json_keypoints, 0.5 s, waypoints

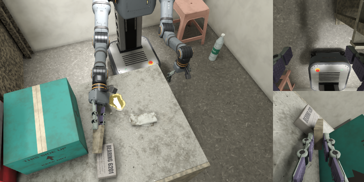R 860 -425 842, 94 -27 -21, -4 -68 73, 17. L 596 96 599, 0 0 -100, 0 -100 0, 106. Camera 1212 -388 1590, -52 18 -84, 32 95 1
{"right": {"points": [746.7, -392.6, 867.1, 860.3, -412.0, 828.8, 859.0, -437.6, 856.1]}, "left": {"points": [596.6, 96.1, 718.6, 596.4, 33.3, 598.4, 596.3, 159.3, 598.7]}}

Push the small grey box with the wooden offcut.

{"right": {"points": [742.0, -385.7, 866.5, 855.4, -409.4, 833.7, 855.0, -423.2, 848.3]}, "left": {"points": [596.6, 96.3, 718.3, 596.5, 33.4, 598.3, 596.5, 159.4, 598.4]}}
